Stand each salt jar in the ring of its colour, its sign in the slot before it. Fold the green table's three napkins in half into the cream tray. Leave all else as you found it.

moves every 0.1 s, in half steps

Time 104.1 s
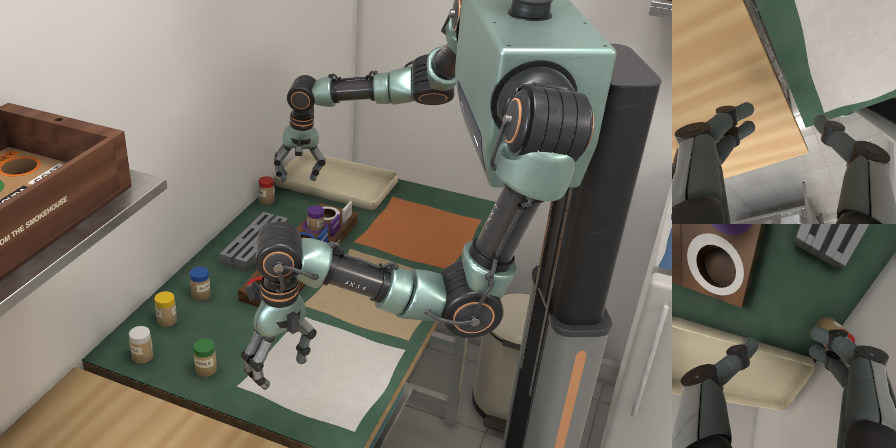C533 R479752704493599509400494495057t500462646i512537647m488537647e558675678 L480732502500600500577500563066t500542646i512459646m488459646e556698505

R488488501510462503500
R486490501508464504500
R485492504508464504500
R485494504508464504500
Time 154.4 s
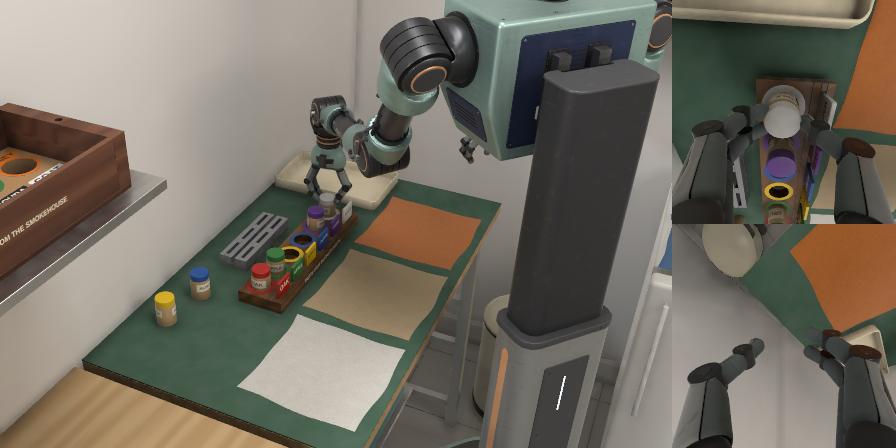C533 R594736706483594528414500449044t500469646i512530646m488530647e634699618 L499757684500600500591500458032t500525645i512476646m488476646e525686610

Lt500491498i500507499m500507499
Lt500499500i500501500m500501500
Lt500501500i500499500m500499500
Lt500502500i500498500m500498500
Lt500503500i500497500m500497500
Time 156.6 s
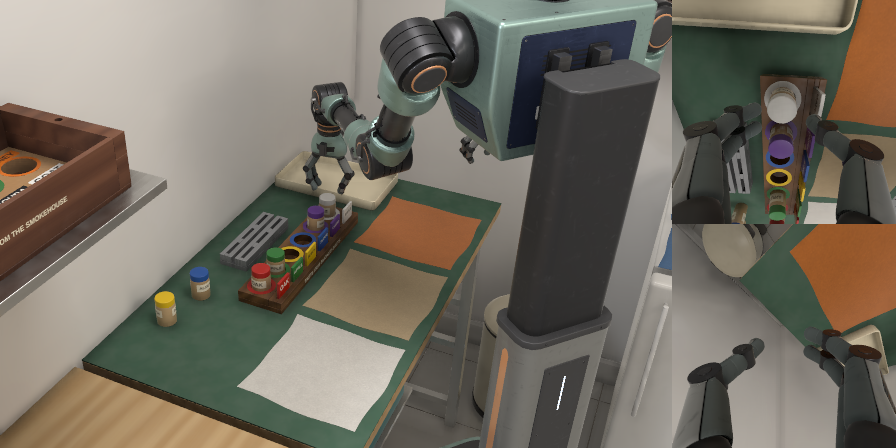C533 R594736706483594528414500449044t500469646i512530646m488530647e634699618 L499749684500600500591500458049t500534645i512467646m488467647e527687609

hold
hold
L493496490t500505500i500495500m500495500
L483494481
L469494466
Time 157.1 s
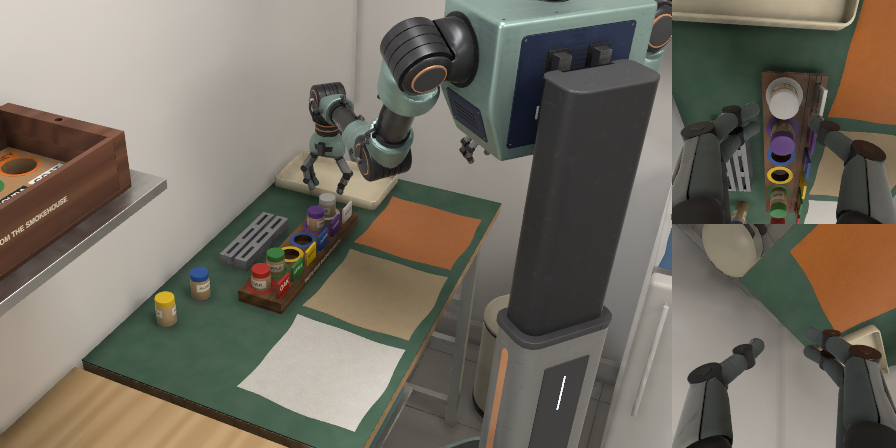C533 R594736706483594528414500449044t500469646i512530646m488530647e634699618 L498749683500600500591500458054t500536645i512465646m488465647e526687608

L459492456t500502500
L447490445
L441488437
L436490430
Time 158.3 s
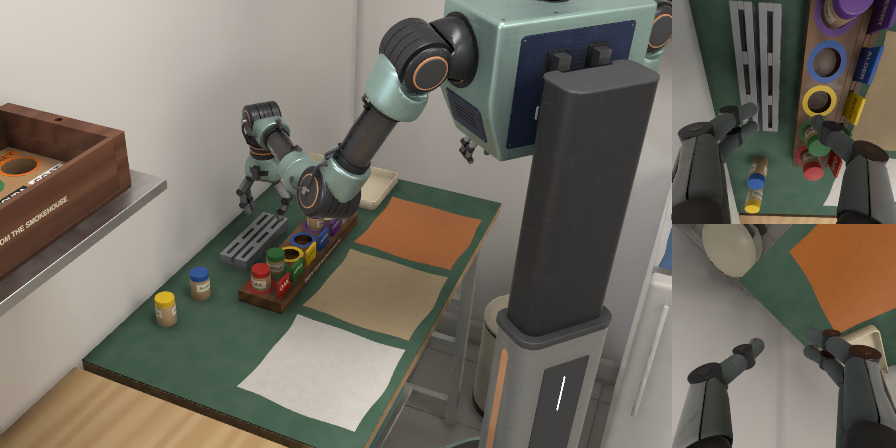C533 R594736706483594528414500449044t500469646i512530646m488530647e634699618 L462745647500600500591500458059t500539645i512463646m488462647e498691574

L441508427
L444510427
L445508429
L444508427
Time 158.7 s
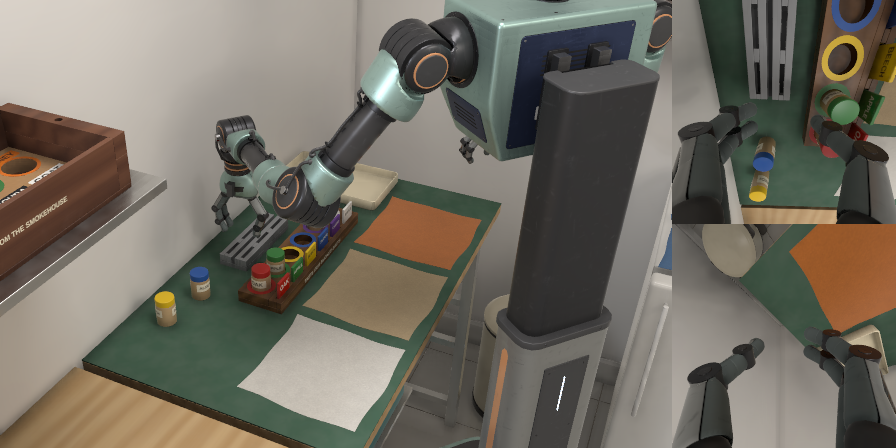C533 R594736706483594528414500449044t500469646i512530646m488530647e634699618 L448748630500600500591500458059t500539645i512463646m488462647e488685561

L445508429
L444508427
L446508430
L450508435
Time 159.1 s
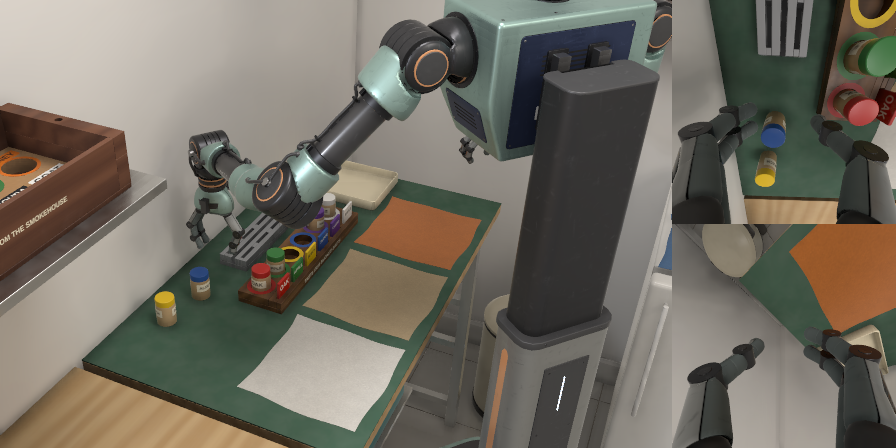C533 R594736706483594528414500449044t500469646i512530646m488530647e634699618 L437750616500600500591500458059t500539645i512463646m488462647e481678551

L457506444
L470502460
L479500473
L492500486
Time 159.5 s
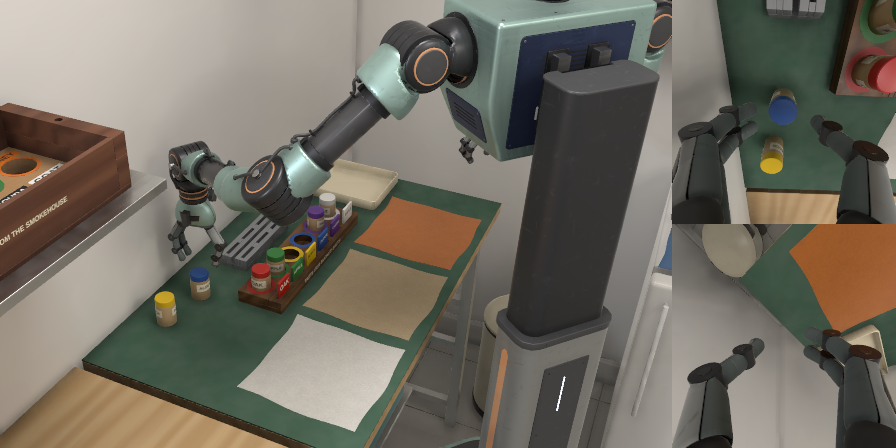C533 R594736706483594528414500449044t500469646i512530646m488530647e634699618 L429751607500600500591500458059t500539645i512463646m488462647e477673547

L500498493
hold
hold
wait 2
L504498502
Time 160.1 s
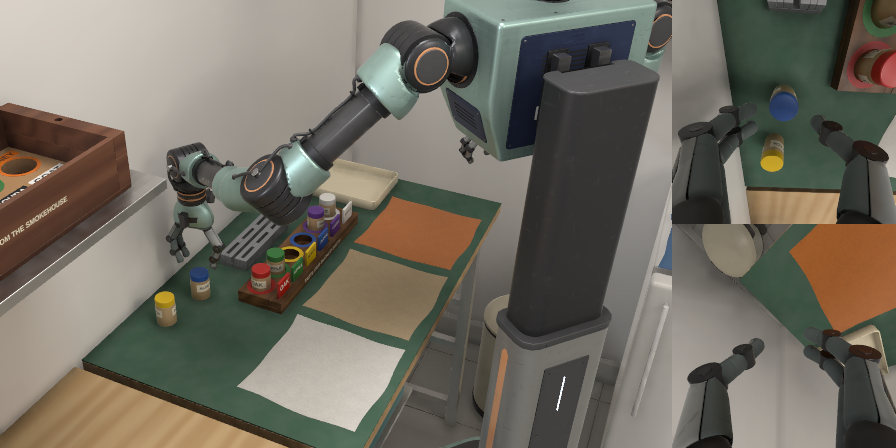C533 R594736706483594528414500449044t500469646i512530646m488530647e634699618 L429751607500600500591500458059t500539645i512463646m488462647e477673546

hold
L506496501
L504496499
hold
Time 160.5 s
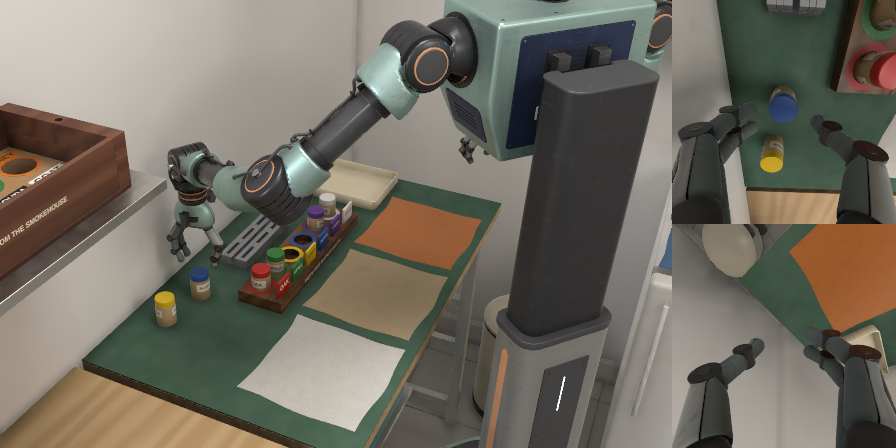C533 R594736706483594528414500449044t500469646i512530646m488530647e634699618 L429751607500600500591500458059t500539645i512463646m488462647e477673546

hold
L502504499
L502510499
L503518498
L503524498
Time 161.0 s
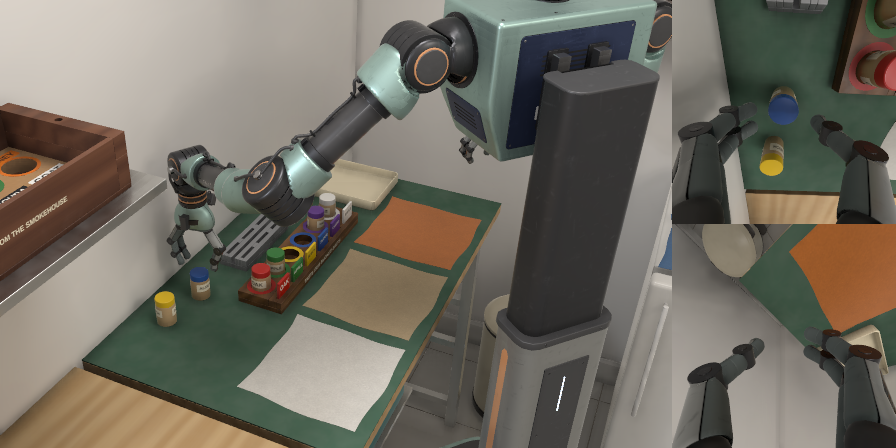C533 R594736706483594528414500449044t500469646i512530646m488530647e634699618 L429753607500600500591500458059t500539645i512463646m488462647e478674547

L503528498498500501500
L502526499
L503520500
L502514499
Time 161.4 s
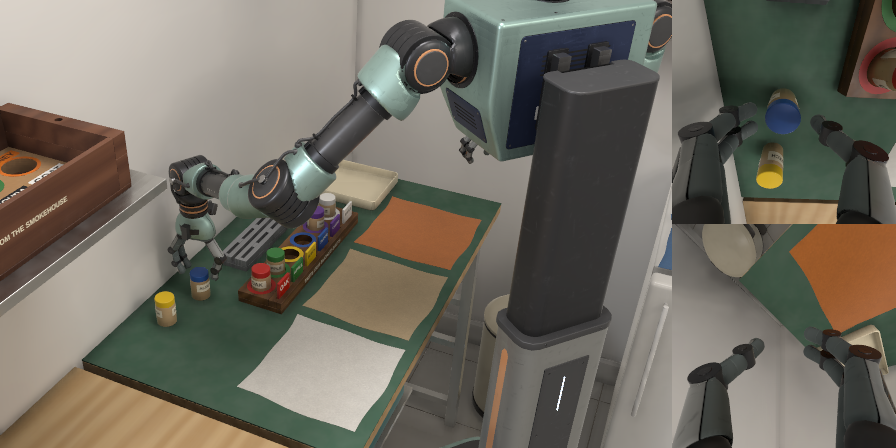C533 R594736706483594528414500449044t500469646i512530646m488530647e634699618 L429759607500600499591500458059t500539645i512463646m488462647e480677550

L502506499
hold
hold
hold
Lt500495500i500505500m500505500
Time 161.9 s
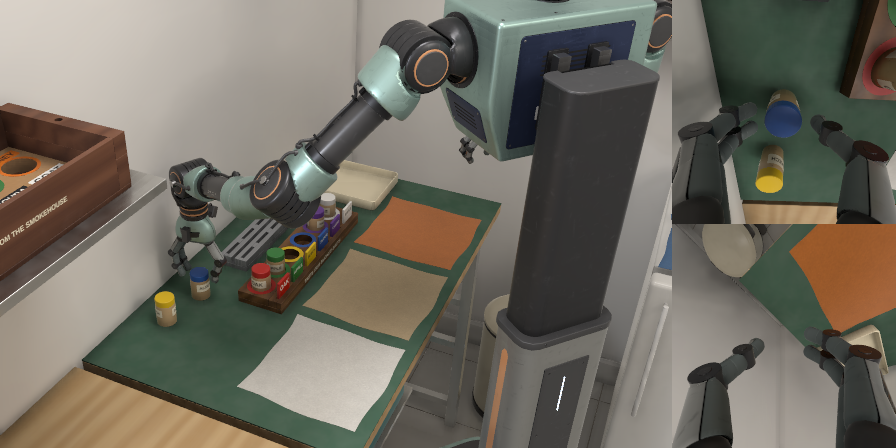C533 R594736706483594528414500449044t500469646i512530646m488530647e634699618 L429760607500600499591500458059t500539645i512463646m488462647e481678551

hold
Lt500495500i500505500m500505500
Lt500495500i500505500m500505500
Lt500495500i500505500m500505500
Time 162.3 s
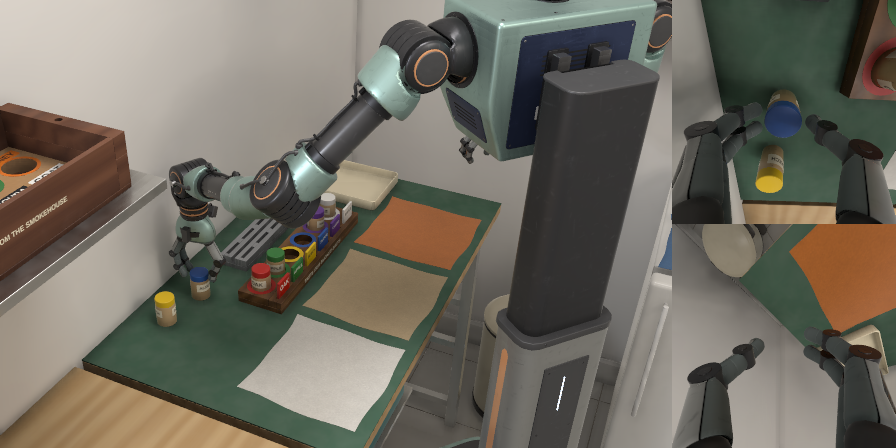C533 R594736706483594528414500449044t500469646i512530646m488530647e634699618 L429760607500600499591500458046t500532646i512469646m488469647e481678551

Lt500495500i500505500m500506500
Lt500495500i500505500m500506500
Lt500495500i500505500m500506500
Lt500495500i500504500m500506500
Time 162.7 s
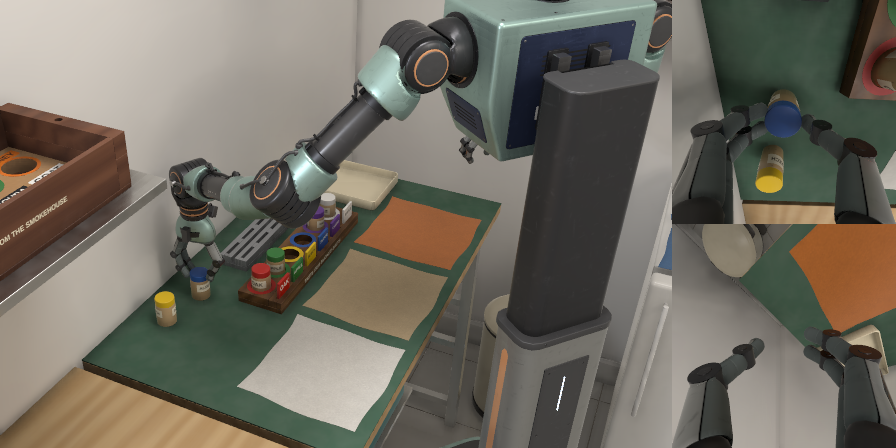C533 R594736706483594528414500449044t500469646i512530646m488530647e634699618 L429760607500600499591500458035t500527646i512475647m488475647e481678551

Lt500499500i500505500m500506500
Lt500496499i500502500m500503499
Lt500490497i500506498m500507497
Lt500483494i500510497m500511496
Lt500483494i500511496m500512496
Lt500483494i500512496m500513496
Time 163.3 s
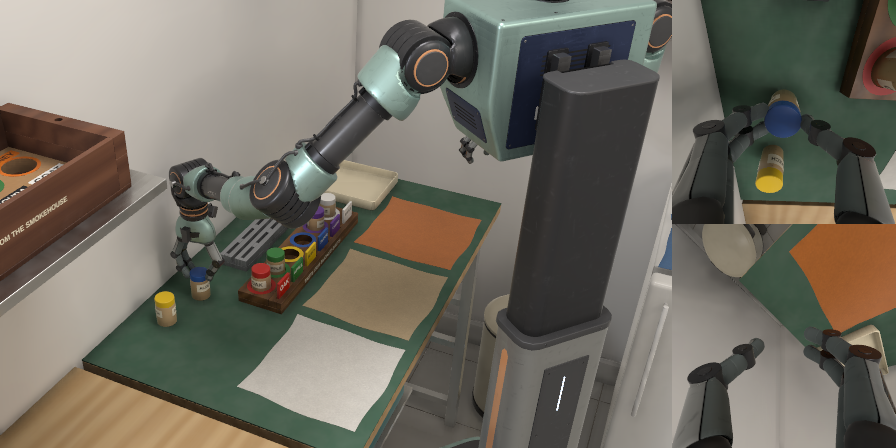C533 R594736706483594528414500449044t500469646i512530646m488530647e634699618 L429760607500600499591500458032t500525645i512476646m488477646e481678551

hold
Li500512497
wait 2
L504488499
L504478499
L505464504
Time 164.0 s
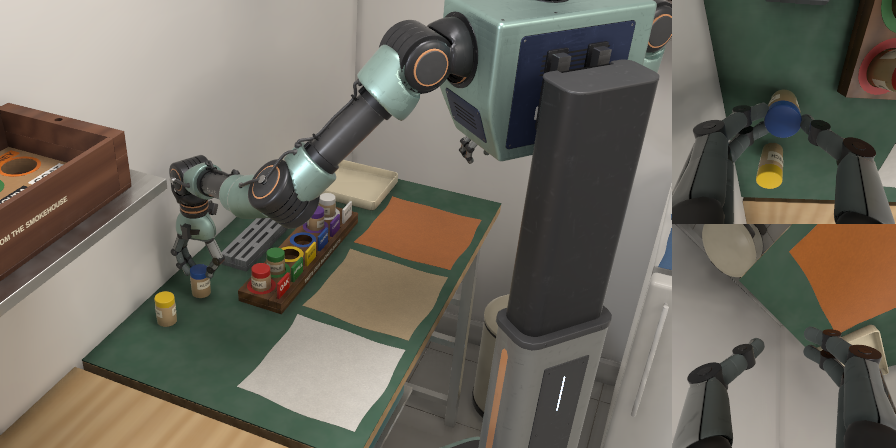C533 R594736706483594528414500449044t500469646i512530646m488530647e634699618 L429758607500600499591500458032t500525645i512476646m488477647e480677550

L511454511
L523454530
L538464549
L547474565
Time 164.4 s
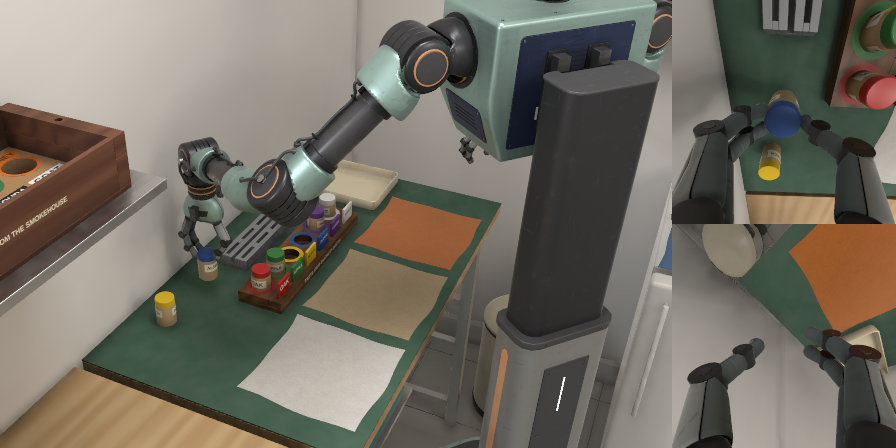C533 R594736706483594528414500449044t500469646i512530646m488530647e634699618 L434750614499600500591500458032t500525645i512476646m488477647e480676550

L551480569
L552484571
L554484570
L554486567
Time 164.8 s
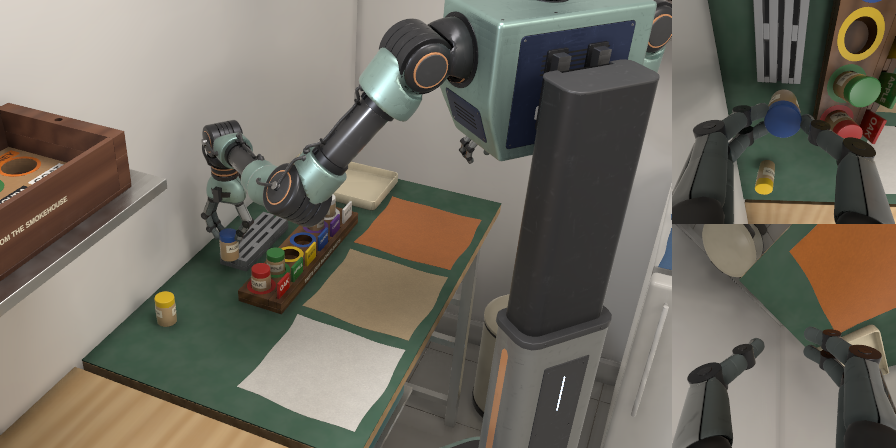C533 R594736706483594528414500449044t500469646i512530646m488530647e634699618 L445748629499600499591500458032t500525645i512476646m488477647e485683560

L556486563502500499500
L561488559
L564488557
L571492554
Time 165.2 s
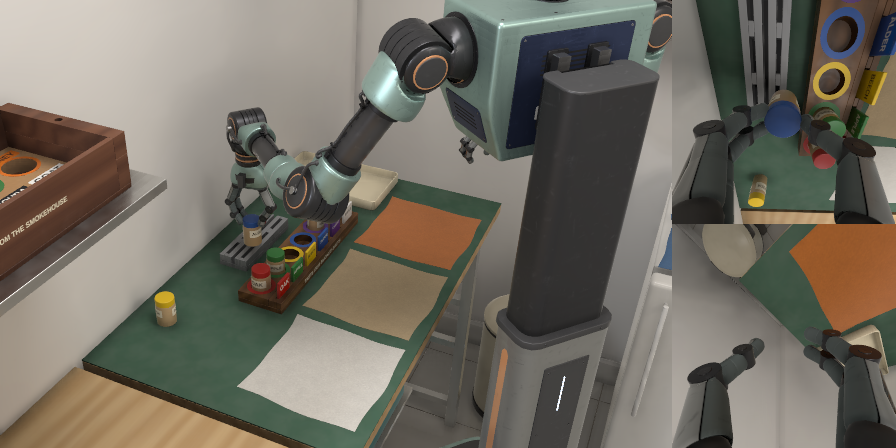C533 R594736706483594528414500449044t500469646i512530646m488530647e634699618 L457746641500600500591500458032t500525645i512476646m488477647e494689570

L574492547
L578496539
L581498534
L580500529
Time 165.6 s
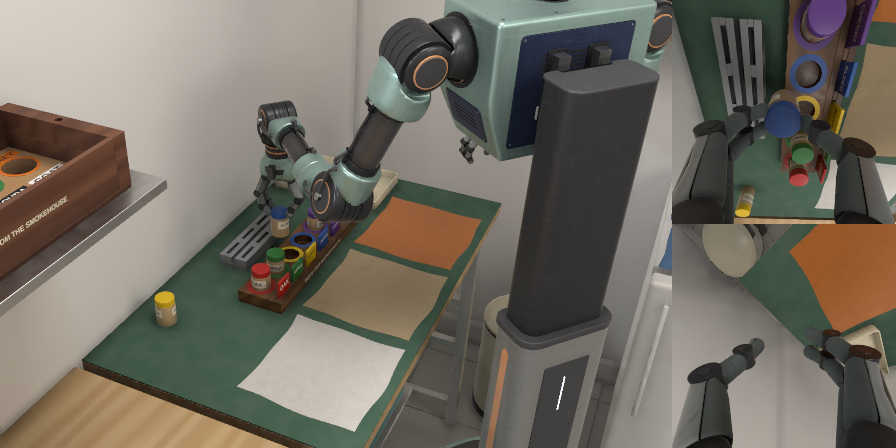C533 R594736706483594528414500449044t500469646i512530646m488530647e634699618 L471746648500600500591500458032t500525645i512476646m488477647e505694577

L575500526
L563510523
L545518516
L523522507
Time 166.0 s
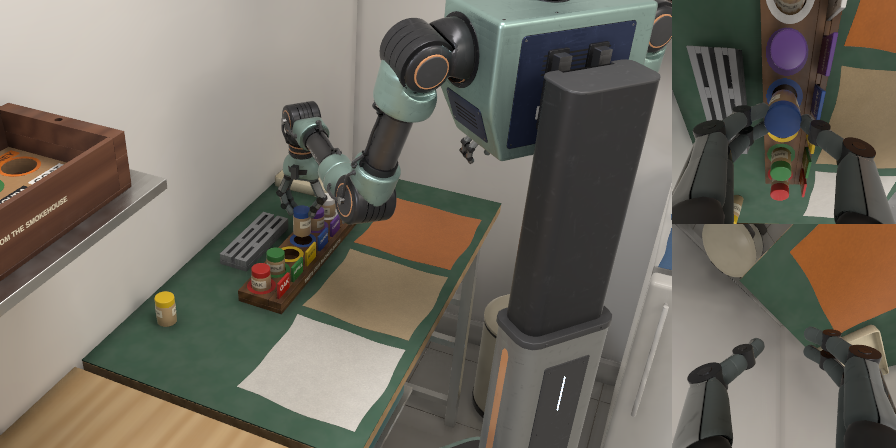C533 R594736706483594528414500449044t500469646i512530646m488530647e634699618 L484748653500600500591500458032t500525645i512476646m488477647e517697581

L508520501
L500516497
L500508497
L502502499
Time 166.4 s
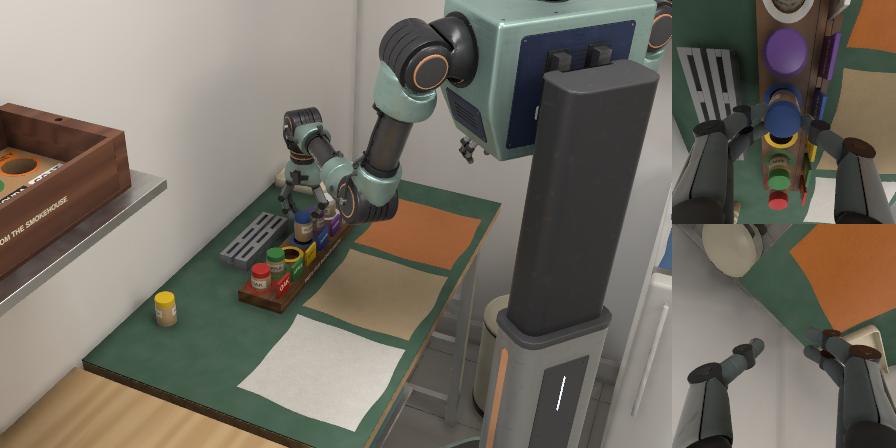C533 R594736706483594528414500449044t500469646i512530646m488530647e634699618 L484752653500600500591500458032t500525645i512476646m488477647e518697581

L502500499
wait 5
L500498497
hold
L500498497
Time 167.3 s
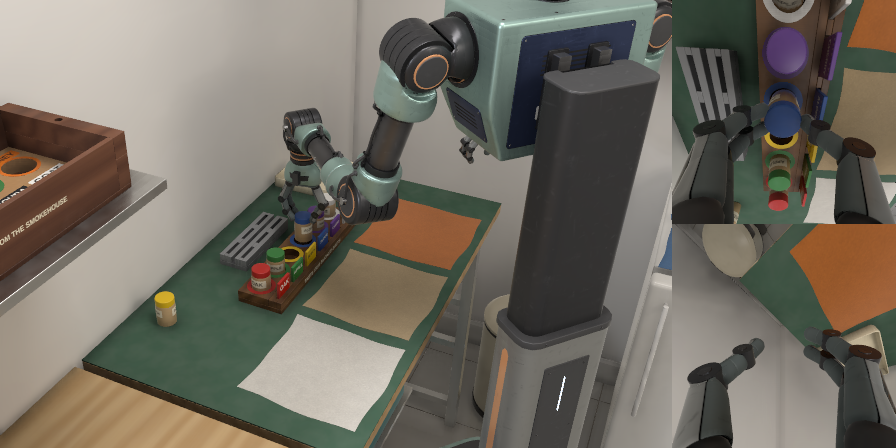C533 R594736706483594528414500449044t500469646i512530646m488530647e634699618 L484752653500600500591500458032t500525645i512476646m488477647e518697581

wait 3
L499498498
L499500498
hold
L502502499t500484495i500513496
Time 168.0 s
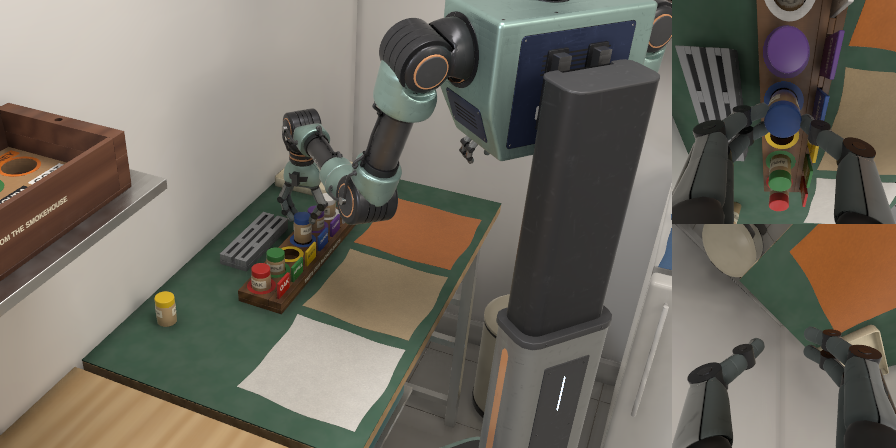C533 R594736706483594528414500449044t500469646i512530646m488530647e634699618 L484752653500600500591500458032t500525645i512476646m488477647e517697581

L502502499
L502502499
L502502499
L502504499
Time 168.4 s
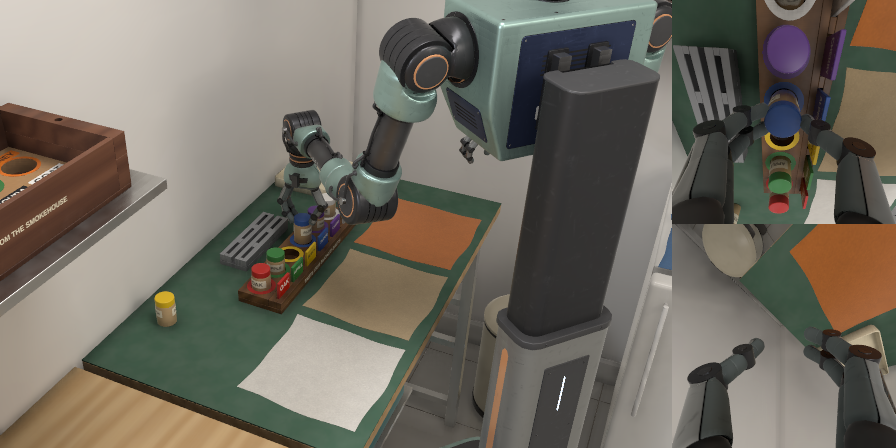C533 R594736706483594528414500449044t500469646i512530646m488530647e634699618 L484753653500600500591500458032t500525645i512476646m488477647e518697581

L500506497
L500508497
L500508497
L502508499
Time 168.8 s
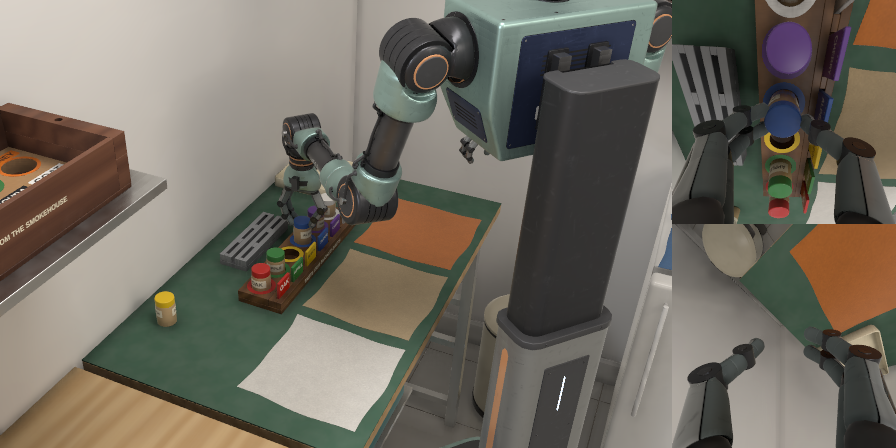C533 R594736706483594528414500449044t500469646i512530646m488530647e634699618 L484755653500600500591500458032t500525645i512476646m488477647e518697581

L502508499
L502506499
L502504499
L503502498
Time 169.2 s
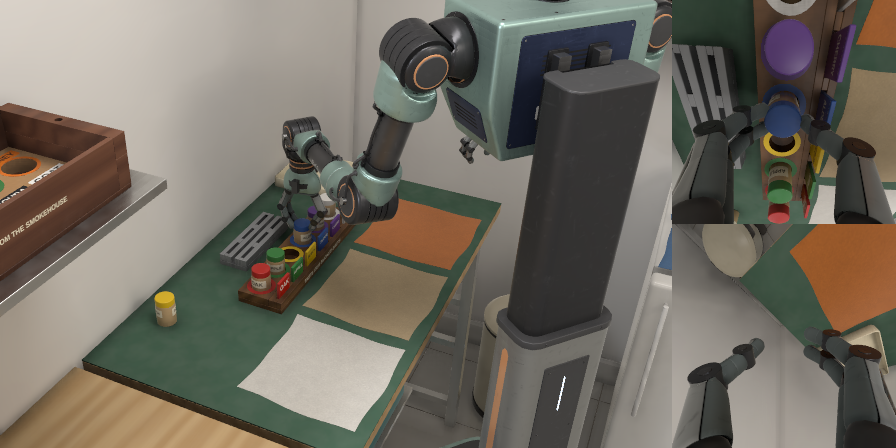C533 R594736706483594528414500449044t500469646i512530646m488530647e634699618 L484757653500600500591500458032t500525645i512476646m488477647e518697581

L502502499
L502504499
L502498499
hold
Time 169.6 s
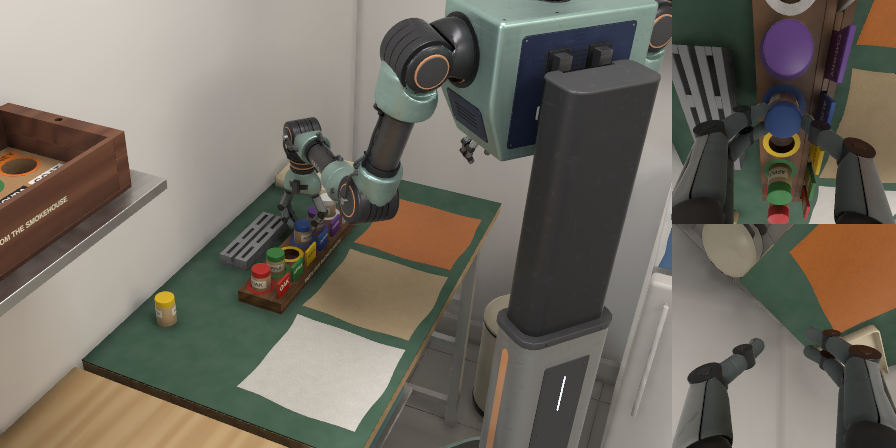C533 R594736706483594528414500449044t500469646i512530646m488530647e634699618 L484757653500600500591500458032t500525645i512476646m488477646e518697581

hold
hold
L500498497
hold
Lt500487496i500510497m500510497
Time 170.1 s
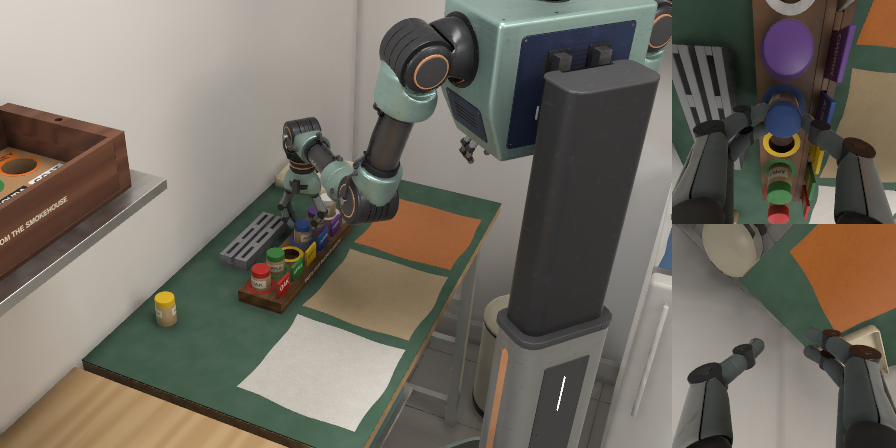C533 R594736706483594528414500449044t500469646i512530646m488530647e634699618 L484757653500600500591500458032t500525645i512476646m488477646e518697581

Lt500495499i500504499m500504499
Lt500501500i500499500m500499500
Lt500502500i500498500m500498500
Lt500503500i500497500m500497500
Lt500504500i500496500m500496500
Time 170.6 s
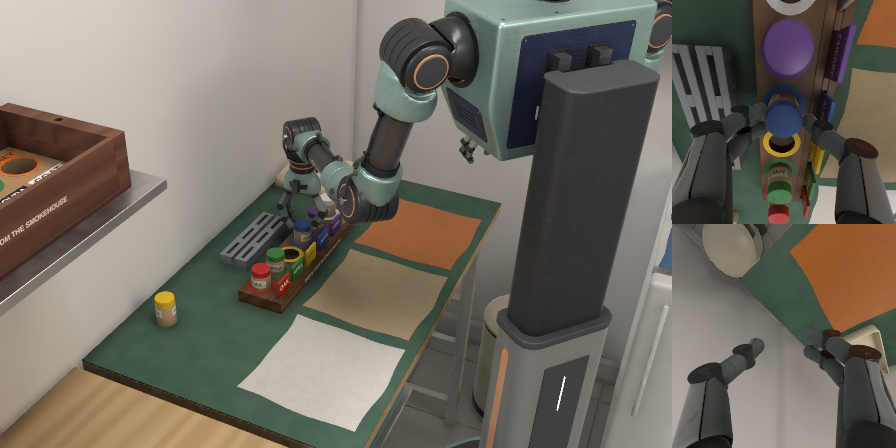C533 R594736706483594528414500449044t500469646i512530646m488530647e634699618 L484757653500600500591500458037t500528645i512474646m488475646e518697581

Lt500506500i500493500m500493500
Lm500494500
hold
Lm500498500
hold
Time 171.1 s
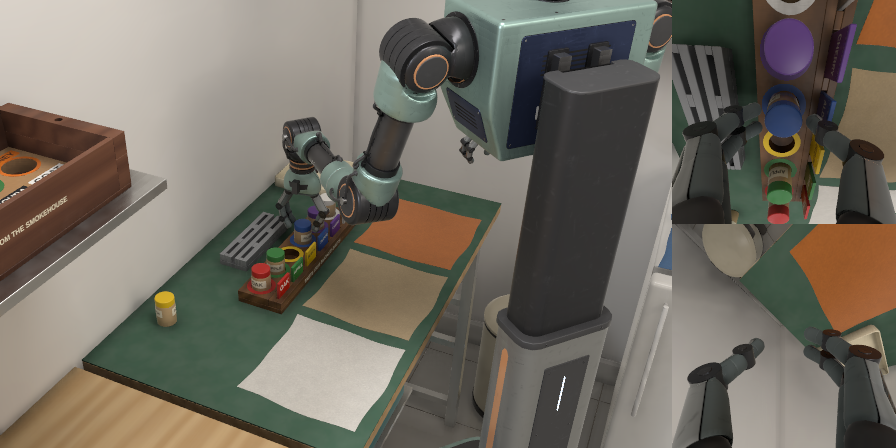C533 R594736706483594528414500449044t500469646i512530646m488530647e634699618 L484757653500600500591500458049t500534645i512467646m488468647e518697581

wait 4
L502490499
L502482499
L502470499
L500462497
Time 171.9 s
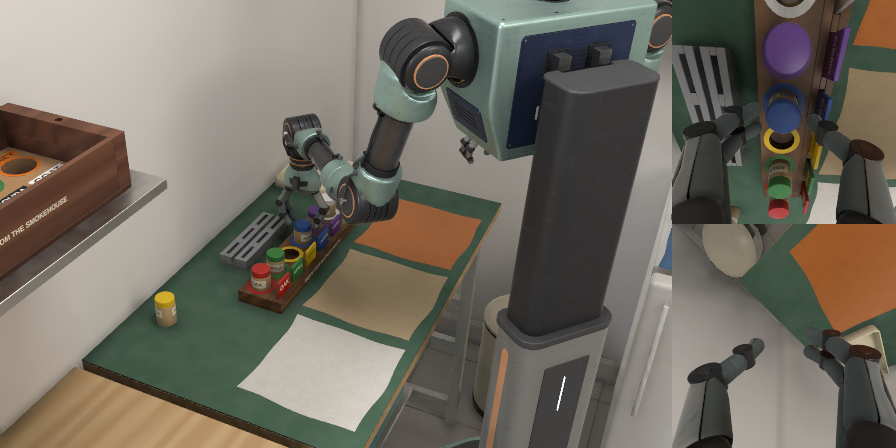C533 R594736706483594528414500449044t500469646i512530646m488530647e634699618 L484754653500600500591500458049t500534645i512467646m488468647e518697581

L500464497
L502472499
L502484499
hold
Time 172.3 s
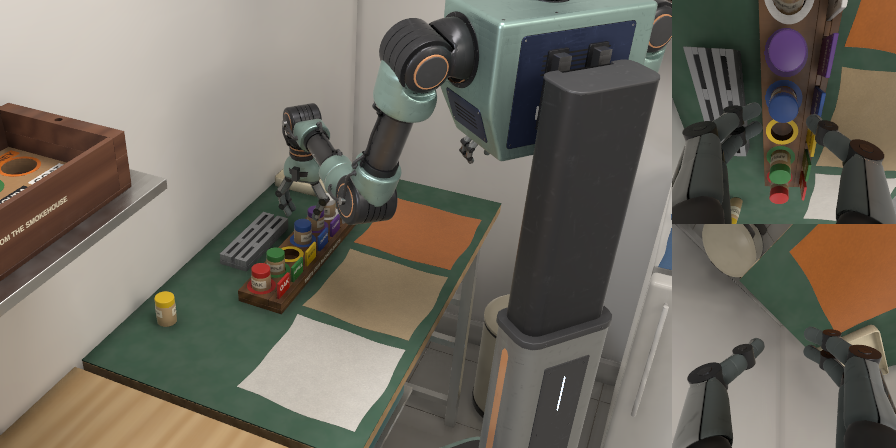C533 R594736706483594528414500449044t500469646i512530646m488530647e634699618 L484749653500600500591500458049t500534645i512467646m488467647e517697581

hold
hold
L493496490t500505500i500495500m500494500
L481496482
L466494468
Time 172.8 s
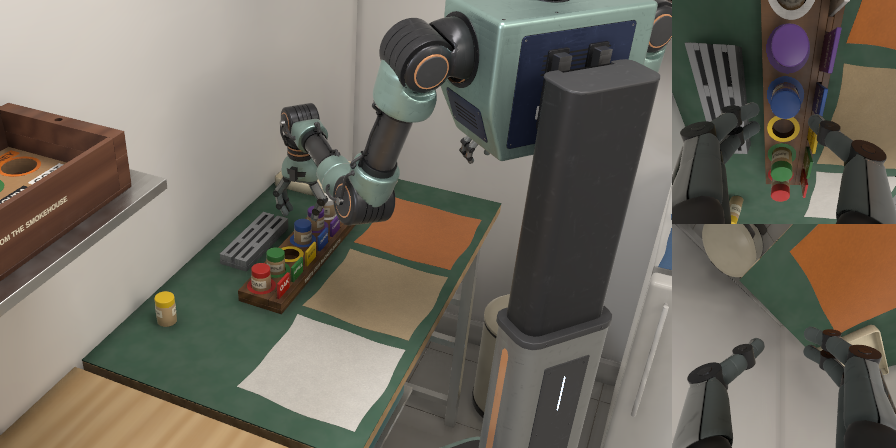C533 R594736706483594528414500449044t500469646i512530646m488530647e634699618 L483749652500600500591500458054t500536645i512465646m488465647e515697579

L453494458t500502500m500498500
L440492448
L431490442
L428490439
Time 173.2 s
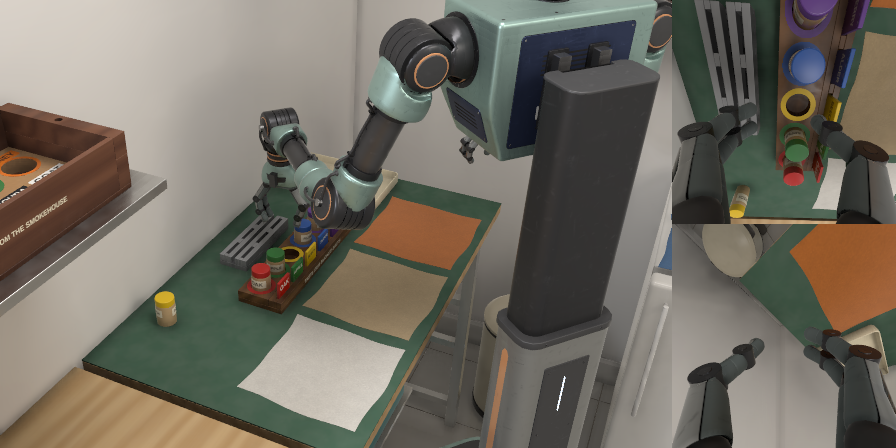C533 R594736706483594528414500449044t500469646i512530646m488530647e634699618 L470747642500600500591500458060t500539645i512463646m488462647e504694570

L428490439
L431492437
L430494435
L433496433
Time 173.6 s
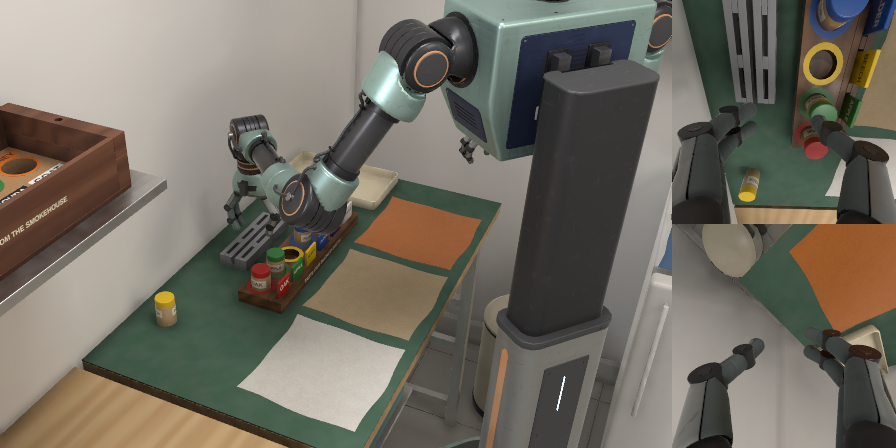C533 R594736706483594528414500449044t500469646i512530646m488530647e634699618 L455746630500600500591500458060t500539645i512463646m488462647e491687558

L434498430
L438502429
L437506427
L438508426
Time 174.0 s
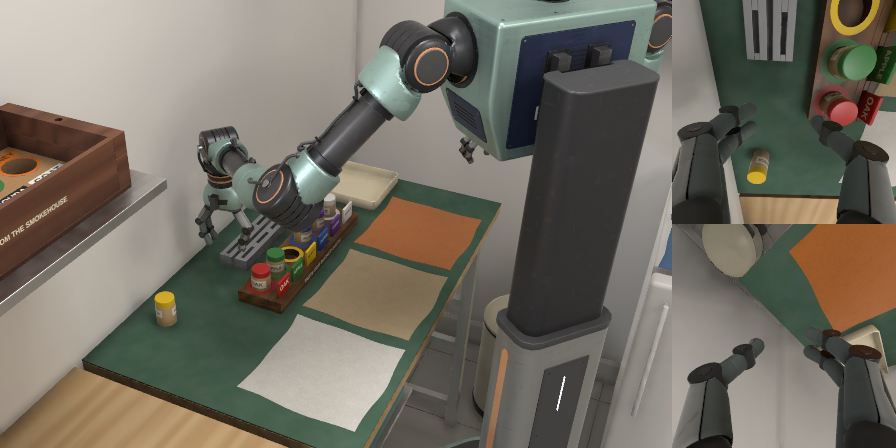C533 R594736706483594528414500449044t500469646i512530646m488530647e634699618 L441747616500600500591500458060t500539645i512462646m488462647e481677548

L441508427
L440508425
L442506428
L442506428
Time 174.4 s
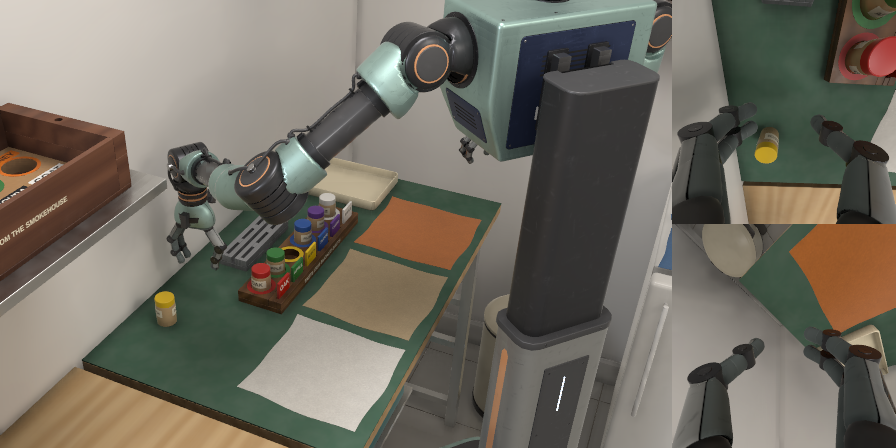C533 R594736706483594528414500449044t500469646i512530646m488530647e634699618 L429749601500600500591500458060t500539645i512463646m488462647e475668541

L443508425
L450506435
L457506444
L468502459
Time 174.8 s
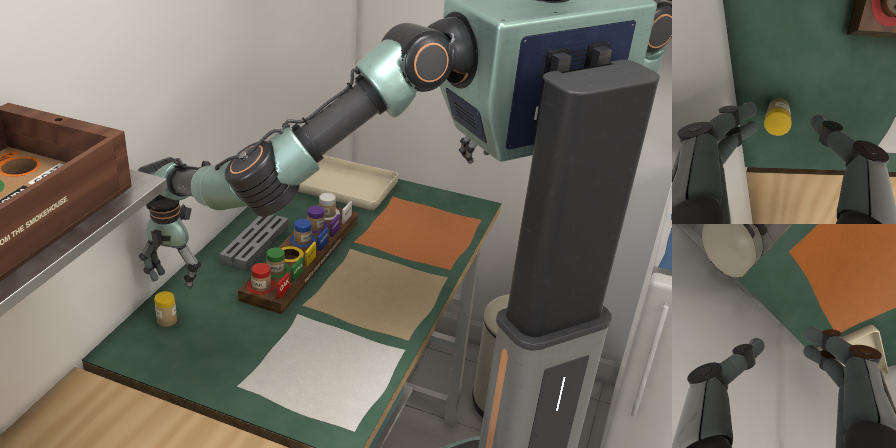C533 R594736706483594528414500449044t500469646i512530646m488530647e634699618 L417751588500600500591500458060t500539645i512462646m488462647e472663538

L478500471
L491498484498500501500
hold
hold
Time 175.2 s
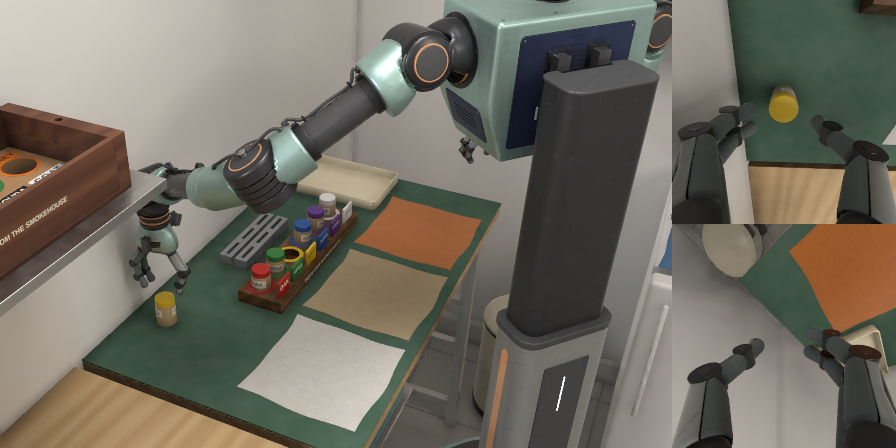C533 R594736706483594528414500449044t500469646i512530646m488530647e634699618 L414752584500600500591500458060t500539645i512463646m488462647e472662539

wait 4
L504498499
hold
hold
hold
L502502499
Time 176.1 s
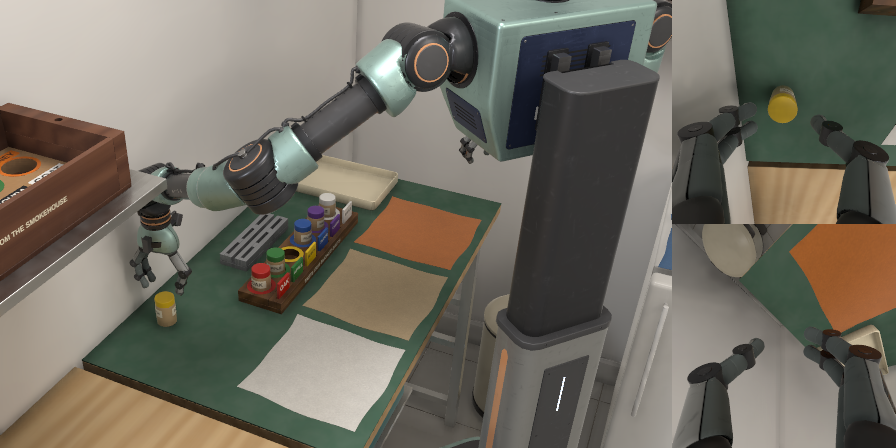C533 R594736706483594528414500449044t500469646i512530646m488530647e634699618 L414752584500600500591500458060t500539645i512463646m488462647e472662539

L502508499
L502516499
L503522500
L503526500
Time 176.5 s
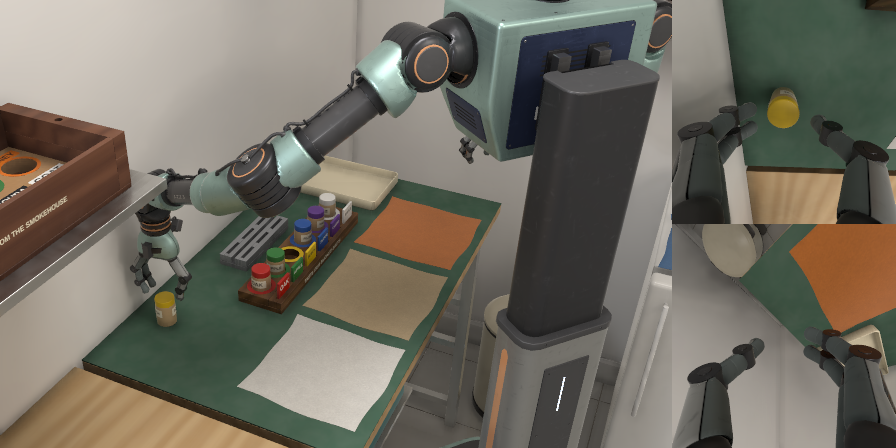C533 R594736706483594528414500449044t500469646i512530646m488530647e634699618 L414756584500600500591500458060t500539645i512463646m488462647e473665541

L503526498
L503518498501500502500
L504512499
hold
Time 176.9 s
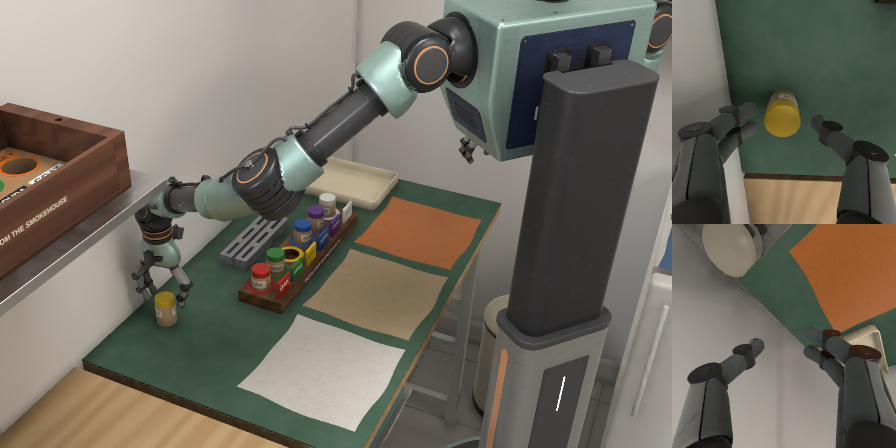C533 R594736706483594528414500449044t500469646i512530646m488530647e634699618 L414760584500600500591500458060t500539645i512463646m488462647e474668543

L502500499
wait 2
Lt500496500i500504500m500504500
Lt500495500i500505500m500505500
Lt500495500m500505500
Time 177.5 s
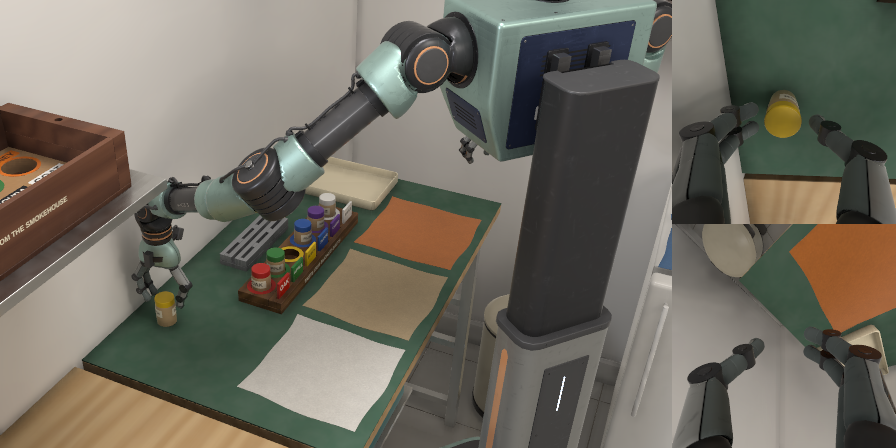C533 R594736706483594528414500449044t500469646i512530646m488530647e634699618 L414760584500600500591500458054t500536645i512465646m488465647e474668543

Lt500495500i500505500m500505500
Lt500495500i500505500m500505500
Lt500495500m500505500
Lt500495500i500505500m500505500
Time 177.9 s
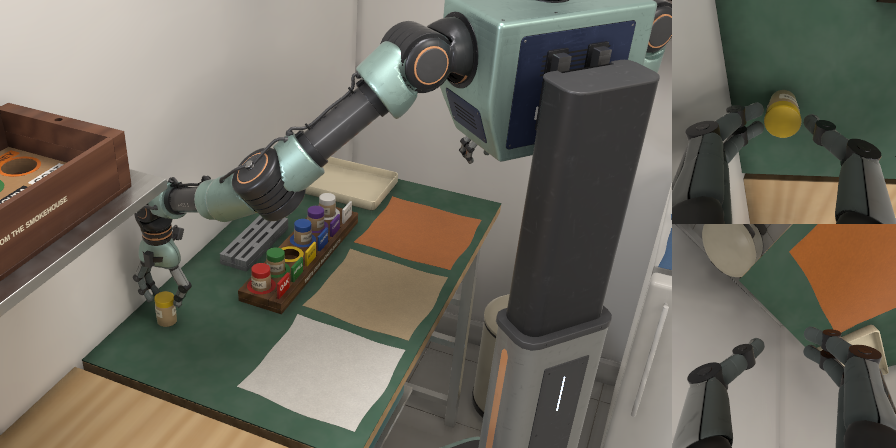C533 R594736706483594528414500449044t500469646i512530646m488530647e634699618 L414760584500600500591500458044t500531645i512470646m488469647e474668543

Lt500495500i500505500m500505500
Lt500495500m500505500
Lt500495500i500504500m500505500
Lt500499500i500500501m500501500
Lt500494498i500504499m500505499
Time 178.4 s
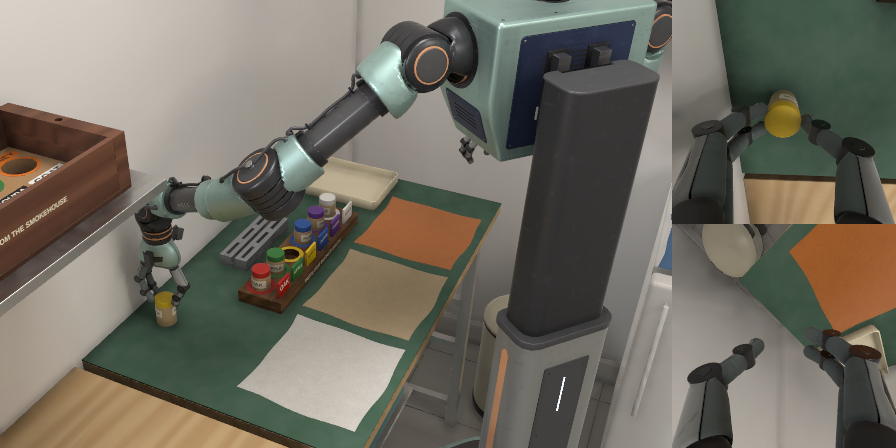C533 R594736706483594528414500449044t500469646i512530646m488530647e634699618 L414760584500600500591500458035t500526646i512474647m488474647e474668543

Lt500487496i500509497m500510497
Lt500483494i500513496m500513496
hold
Lt500484494m500513496
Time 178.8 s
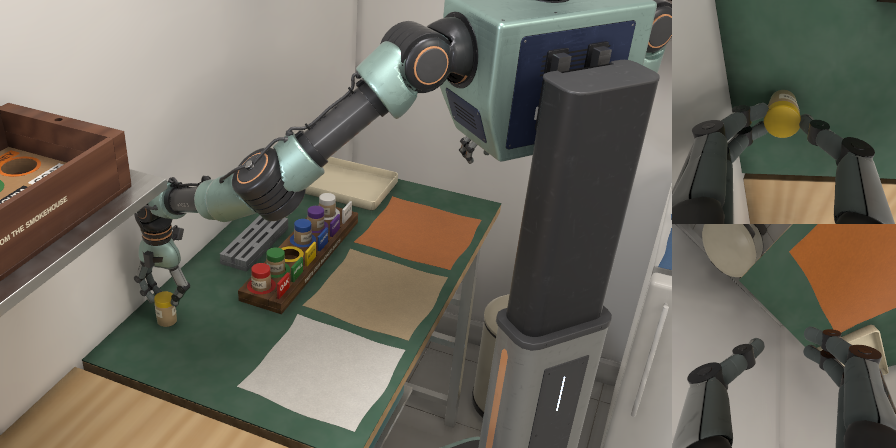C533 R594736706483594528414500449044t500469646i512530646m488530647e634699618 L414760584500600500591500458032t500524645i512475646m488475647e474668543

Li500513497
hold
hold
L503488500
